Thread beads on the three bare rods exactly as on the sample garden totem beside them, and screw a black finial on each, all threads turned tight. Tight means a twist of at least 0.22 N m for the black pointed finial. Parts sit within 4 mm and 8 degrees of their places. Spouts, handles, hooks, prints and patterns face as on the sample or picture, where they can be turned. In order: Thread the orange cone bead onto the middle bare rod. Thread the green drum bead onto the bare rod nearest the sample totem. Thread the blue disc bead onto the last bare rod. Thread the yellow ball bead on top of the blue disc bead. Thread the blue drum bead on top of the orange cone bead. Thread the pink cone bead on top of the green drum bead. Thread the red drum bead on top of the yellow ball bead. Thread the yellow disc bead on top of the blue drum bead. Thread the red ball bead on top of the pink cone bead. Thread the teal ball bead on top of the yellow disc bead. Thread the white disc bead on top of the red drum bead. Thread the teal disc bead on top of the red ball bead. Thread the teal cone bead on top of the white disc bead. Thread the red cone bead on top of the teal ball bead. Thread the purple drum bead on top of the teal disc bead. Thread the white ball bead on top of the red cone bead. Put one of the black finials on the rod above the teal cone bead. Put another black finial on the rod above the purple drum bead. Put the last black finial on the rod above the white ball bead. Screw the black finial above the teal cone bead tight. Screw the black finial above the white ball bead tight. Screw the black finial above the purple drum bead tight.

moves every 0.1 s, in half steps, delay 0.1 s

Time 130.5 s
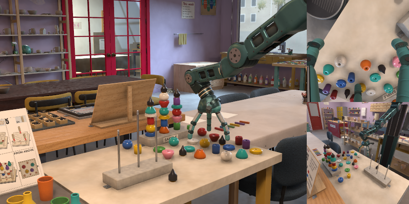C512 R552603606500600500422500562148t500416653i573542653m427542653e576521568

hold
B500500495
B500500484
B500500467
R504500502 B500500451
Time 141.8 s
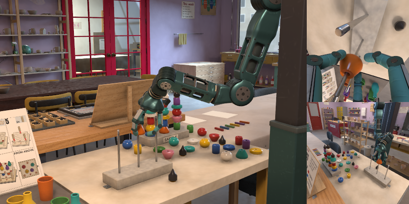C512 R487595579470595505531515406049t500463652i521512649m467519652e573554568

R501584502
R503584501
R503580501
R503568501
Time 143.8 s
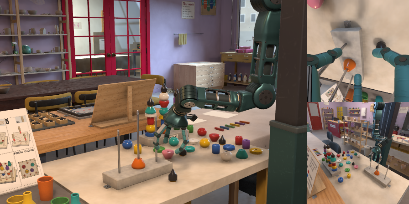C512 R511607584472595512509515402074t500454652i538522652m460523652e593558571

R543452588501508497500
R538454591
R534456596501504497500
R530458598
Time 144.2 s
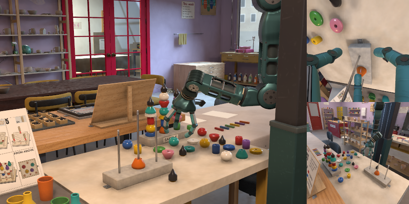C512 R521596603474596512505514401075t500454652i540523652m460523652e600558571

R529458599
R528460597499502498500
R529460599
R527462600
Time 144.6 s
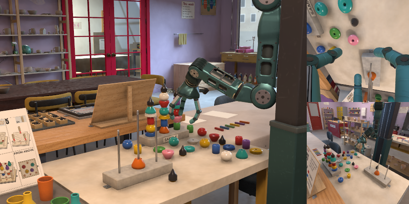C512 R527587624475596511503513401075t500454652i540523652m460523652e598558571

R525462601
R526464602501502497500
R526464602
R524466602
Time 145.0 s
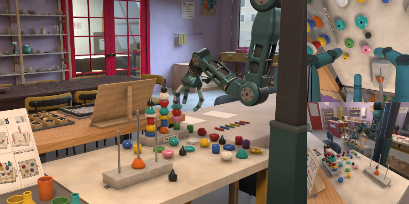C512 R532580646476596511503512401075t500454652i540523652m460523652e589557579

R522468603502500499500
R522468603
R522468603501500497500
R520470604
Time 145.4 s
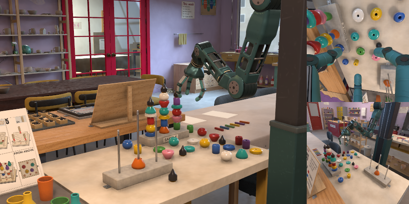C512 R537572668477597511503512401075t500454652i540523652m460523652e582553594

R519472606500498500500
R519474606
R518474605
R518474605502500499500
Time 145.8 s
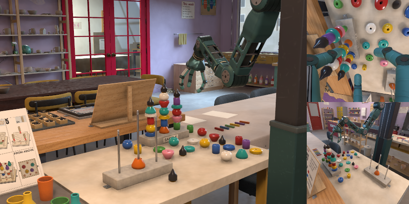C512 R541567691477597510504512401075t500454652i540523652m460523652e579545612

R517474606502498499500
R515474607
R517474606
R516474604502500499500
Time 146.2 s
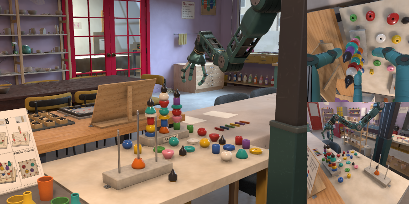C512 R545561714478597510505511401075t500454652i540523652m460523652e578532630

R514474598
R511476579502502499500
R507480553
R501488527
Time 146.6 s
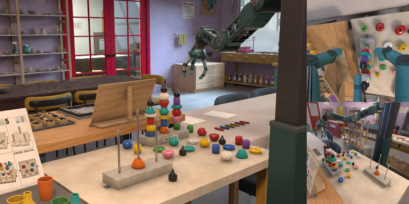C512 R548556733478597510505511401076t500454652i540523652m460523652e578511645

R500496507
hold
hold
hold
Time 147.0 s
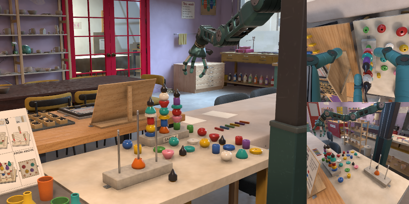C512 R548555735478597511505512401076t500454652i540523652m460523652e578505648

R498502501
R498506501
R500512500e500512500
R500522500e500526500
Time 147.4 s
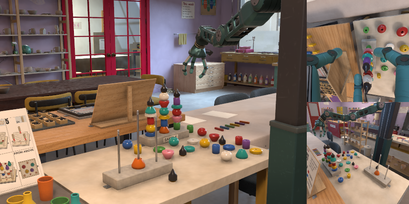C512 R548556736478597511505512401076t500454652i540523652m460523652e578505648

R500532500e500534500
R500536500e500538500
R500544500e500540500
R500552500e500542500
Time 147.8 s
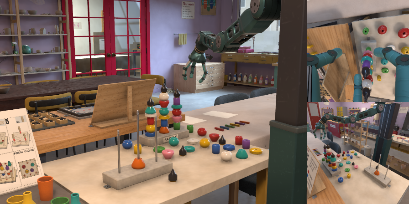C512 R548563736478597511505512401076t500454652i540523652m460523652e578512648

R500548500e500542500
R500542500e500542500
R500542500e500542500
R500540500e500542500
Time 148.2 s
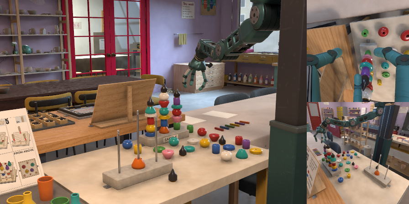C512 R548573736478597511505512401076t500454652i540523652m460523652e578521648

R500540500e500542500
R500542500e500542500
R499542498e500542500
R499538498e500540500
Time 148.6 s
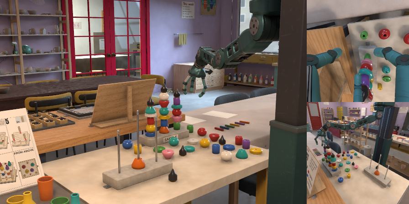C512 R548583736478597511505512401076t500454652i540523652m460523652e578530648

R500538500e500538500
R500538500e500538500
R500538500e500540500
R500540500e500540500
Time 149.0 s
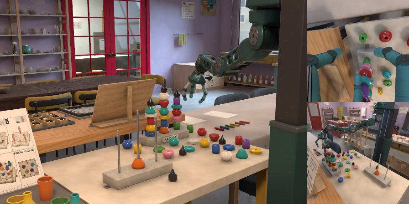C512 R548591735478597511505512401076t500454652i540523652m460523652e578538648

R500540500e500540500
R500538500e500540500
R500540500e500540500
R500542500e500540500
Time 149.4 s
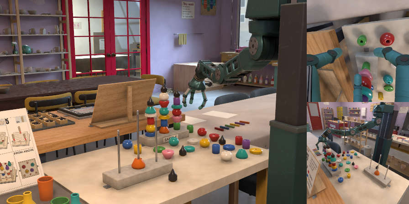C512 R548599736478597511505512401076t500454652i540523652m460523652e578547648

R500540500e500540500
R500538500e500542500
R500540500e500542500
R500540500e500542500
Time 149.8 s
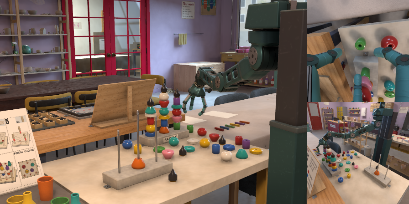C512 R548608736478597511505512401076t500454652i540523652m460523652e578556648

R500542500e500542500
R500542500e500542500
R500540500e500542500
R500534500e500542500
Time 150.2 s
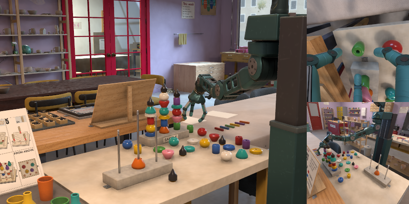C512 R548617736478597511505512401076t500454652i540523652m460523652e578565648

R500524500e500534500
R500514500e500520500
hold
hold
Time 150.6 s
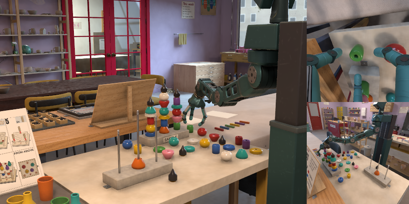C512 R548622736478597511505512401076t500454652i540523652m460523652e578572648

hold
hold
R501526502t500502500i498499500m502499500
R502546503t500508500i493496500m507496500
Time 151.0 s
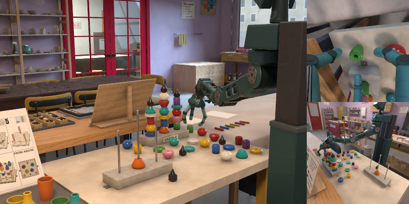C512 R548622736478597511505512401075t500454652i540523652m460523652e578572648

R503548501t500511500i490494500m510494500
R501536502t500511500i490494500m510494500
R500524500t500511500i490494500m510494500
R500512500t500511500i490495500m510494500
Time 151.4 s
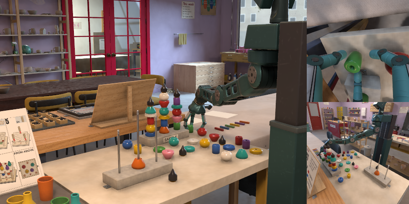C512 R548631736478597510505512401053t500466652i530518652m470518652e578571649

Rt500511500i490495500m510494500
R500502500t500511500i490494500m510494500
R500498500t500502499i498499499m504498498
R500496500t500508495i492496495m513493493
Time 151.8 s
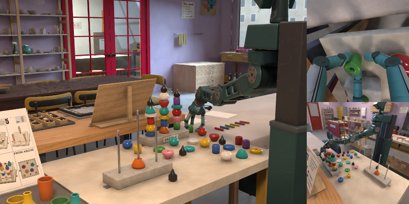C512 R548632736478597511505512401034t500475654i519511652m476514654e578570649

R500488500t500514492i486492491m521488488
R500478500t500517492i485491491m522488488
R500474500t500518492m521488489
R500476500i493496497
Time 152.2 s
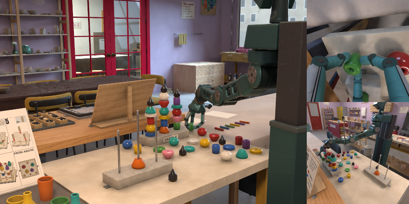C512 R548629736478597511505512401026t500474652i511506646m478513652e578571649

R500486500t500515494i497498499m518489491
Rt500513496i500500501m515491494
Rt500515495i497498499m517489492
Rt500516494i494496497m519488491
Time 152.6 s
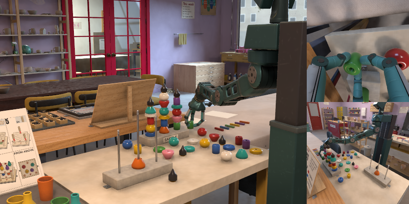C512 R548627736478597511505512401027t500474652i512507648m477513652e578571648

R500498500t500518492i492495495m522487489
R500494500m522486488
R500486500m521486489e500490500
R500476500m521486489e500476500
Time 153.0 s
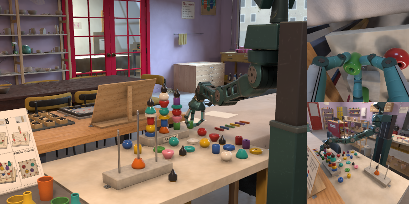C512 R548626736478597511505512401026t500475652i511506647m477513652e578571648

R500468500t500515493i497497498m518488491e500466500
R499460498t500513495i500499500m515489493e499464498
R499452498m515489493e499460498
R500446500i499499500m515489493e500456500
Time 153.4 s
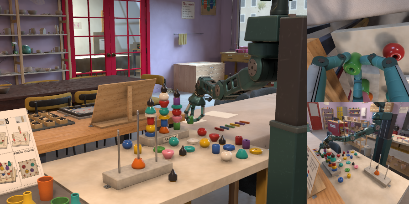C512 R548618736478597511505512401027t500474652i512507648m477513652e578565648

R502452499i498498499m515489493e500458500
R502458499i498498499m515489493e500458500
R500458500i498498499m515489493e500456500
R500460500i498498499m515489493e500458500
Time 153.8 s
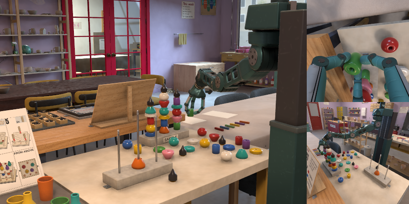C512 R548608736478597511505512401027t500474652i512507648m477513652e578556648

R500458500i497498498m515488492e500458500
R500456500i497498498m515488492e500458500
R500458500i497498498m515488492e500460500
R500460500m515488492e500460500
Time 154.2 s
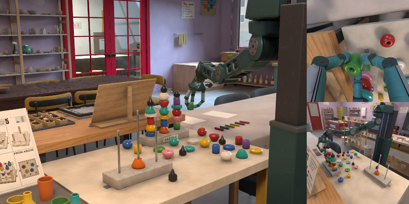C512 R548599736478597511505512401027t500474652i512507647m477513652e578547648

R500462500i498498499m515488493e500460500
R500462500i498498499m515488493e500460500
R499458498i498498499m515488493e499460498
R499456498i498498498m515487492e499458498
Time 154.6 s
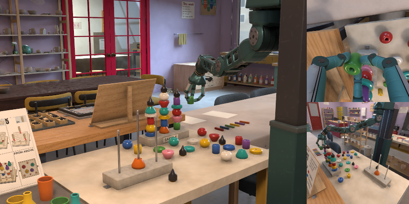C512 R548590736478597511505512401027t500474652i512507648m477513652e578538648

R500456500i498498498m515487492e500456500
R500460500i498498498m515487492e500458500
R500460500i498498499m515487492e500460500
R500460500i498498499m515487492e500460500
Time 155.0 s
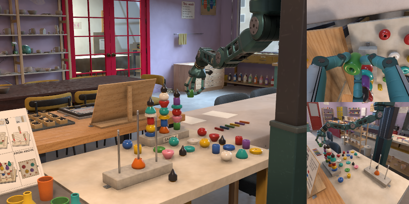C512 R548581736478597511505512401027t500474652i512507647m477513652e578529648

R500460500i498498499m515487492e500460500
R500458500i498498499m515487492e500460500
R500458500i498498499m515487492e500460500
R500462500t500514494i498497499m515487492e500462500
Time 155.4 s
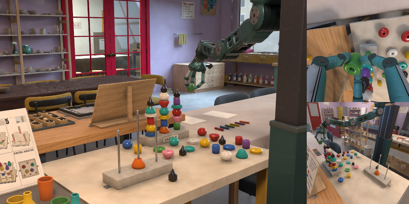C512 R548572736478597511505512401027t500474652i512507647m477513652e578520648

R500464500i497497499m515486492e500464500
R500464500i497497499m515486492e500464500
R500466500i497497498m515486491e500464500
R502474499i497497498m515486491e500464500
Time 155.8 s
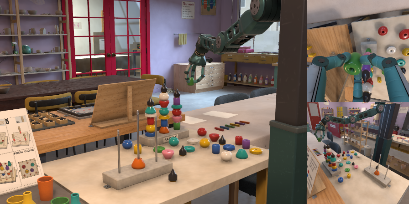C512 R548565736478597511505512401027t500474652i512507648m477513652e578512648

R502484499i497497498m515486492e500472500
R500492500i498497499m515486492
Ri498497499m515486492
Ri498497499m515486492
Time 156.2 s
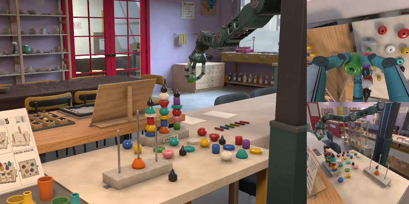C512 R548562736478597511505512401027t500474652i512507648m477513652e578506648

R500498500i497497498m515486492
Rt499515494i497497498m515486492
R501498497i498497498m515486492
R494484485i498497498m515486492
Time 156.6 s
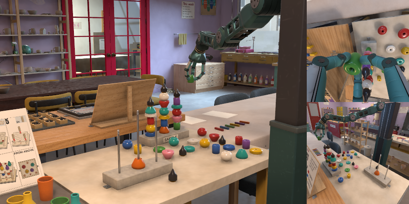C512 R548562736478597511505512401027t500474652i512507648m477513652e578507648

R488472468i498497499m515486492
R479472443i498497499m515485492
R473480421t499516493i496496497m517484490
R469486405t499518492i493495496m519483489
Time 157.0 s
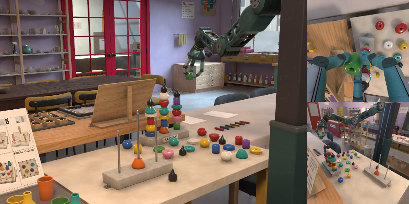C512 R545557727478597511505512401027t500475652i512507648m477513652e577517643

R467492397i493495496m519483489
R465498394i494495497m519482489
R463504395t499518492i494495497m519482489
R463506395t499518492i494495497m519482489
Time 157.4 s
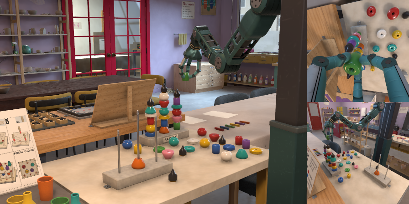C512 R538556705478597512504513401026t500475652i511506647m477513652e574533630

R463506395t499518492i494495496m519482488
R463506395t499518492i494495496m519482488
R462506393t499518492i495495496m519482488
R462506393t499518492i495496497m519482489
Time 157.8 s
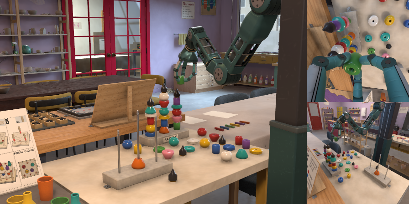C512 R531557682478597511504513401026t500475652i511506647m477513652e572543616

R463504395t499518492i495496497m519482489
R465506394t499518492i495496497m519482489
R465506394t499518492i495496497m519482489
R462506393t499518492i495496497m519482489
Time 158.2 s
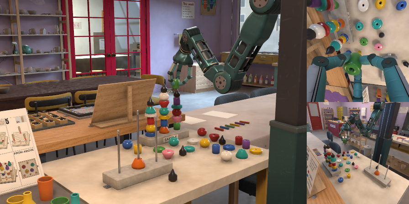C512 R523558659478597511504513401026t500475652i511506647m477513652e570549602

R463506395t499518492i495496497m519482489
R463506395t499518492i495496497m519482489
R463506395t499518492i495496497m519482489
R463506395t499516493i499498499m516483491
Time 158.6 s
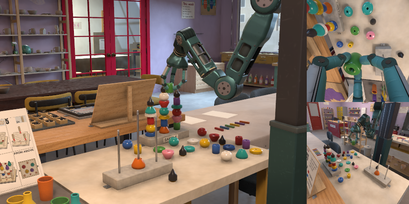C512 R515560636478597511504513401026t500475652i511506647m477513652e569553590

R466506395t499517492i496496497m518482489
R466510395t499516493i498498499m516483490
R466514395t499513495i502500501m513485493
R465522398t499514494i501499500m514484492
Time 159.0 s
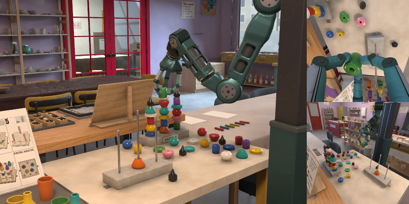C512 R508562613478597511504513401027t500475652i512507648m477513652e567554580

R465532403t499515494i500499500m514484492
R474540423t499516493i498497498m515484491
R485542453t499517493i497497498m517483490
R494532481t499518492i495496497m518482489
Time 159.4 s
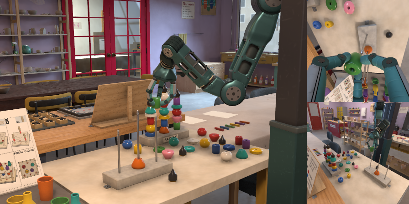C512 R502569595479597511505513401027t500475652i512507648m477513652e567555572

R499516494t499518492i496496497m518482489
R500502500t499517492i496496497m518482489
Rt499517492i496496497m518482489
Rt499517493i496497498m518482489
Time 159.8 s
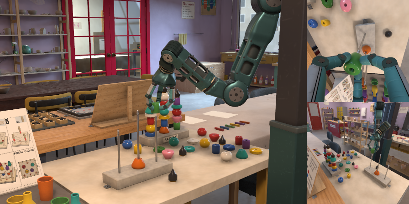C512 R501572593478597511505512401026t500475652i511507647m477513652e569555571

Rt499517493i496497498m518482489
R500500500t499515494i499498500m516483491
R503508501t499512495i502500501m512485493
R504516500t499510496i504501502m511488494
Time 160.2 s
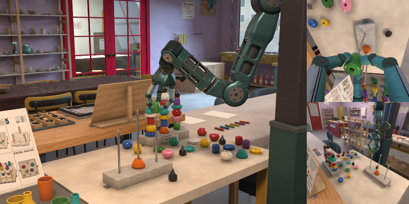C512 R501572593478597511505512401027t500475652i512507648m477513652e569555571

R504522500t499509497i505501502m509489495
R502526499t499508497i504501502m508490496
R500536500502500503500t500508497i501500500m508492496
R500548500503500505500t500507498m508492497
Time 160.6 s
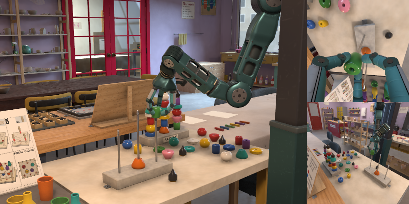C512 R502577593478597511505512401030t500474652i516509650m477513652e572556571

R502566499505500509500m507493497
R502578499505500513500i501501500m507493497
R503586498506500515500m507493497
R502586499507500512500t500506498m507493497
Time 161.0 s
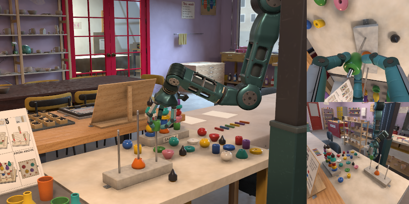C512 R502592593471595514503516401031t500474653i515509649m477514653e581558571

R500584500505500509500m507493497
R500582500m507494497
R500582500m506494497
R500576500m506494497
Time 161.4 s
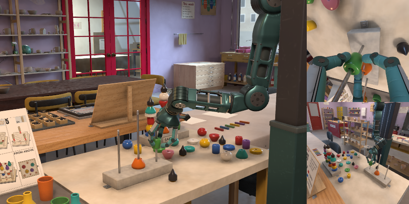C512 R502611593467593517503519402031t500474653i516509649m477514653e587559571

R500558500m506494497
R500540500i501500501m506494498
R500518500m506494498
Rm506494497
